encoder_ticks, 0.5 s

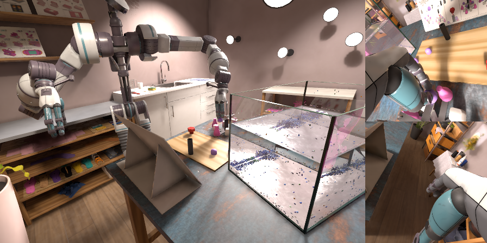R joints -3 44 14 140 38 -87 25, 444 -365 250, 0 0 -100, 100 0 0, 119, tips 21 -14 152, 30 130 154, 6 130 155. L joints 76 89 -100 112 93 -23 -26, 479 454 132, 1 0 -100, -77 63 -1, 5, tips 22 -45 152, 30 -69 154, 6 -70 152. Torso joints 554. Camera 1262 -199 470, -84 42 -34, 47 88 -7
2017,2551,2202,3642,2481,1059,2336,119,21,-14,152,30,130,154,6,130,155,2917,3061,913,3328,3106,1782,1755,5,22,-45,152,30,-69,154,6,-70,152,554

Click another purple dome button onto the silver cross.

2019,2553,2209,3644,2486,1059,2336,119,21,-14,152,30,130,154,6,130,155,2931,3065,946,3356,3074,1739,1812,11,22,-41,153,30,-76,154,6,-77,155,552
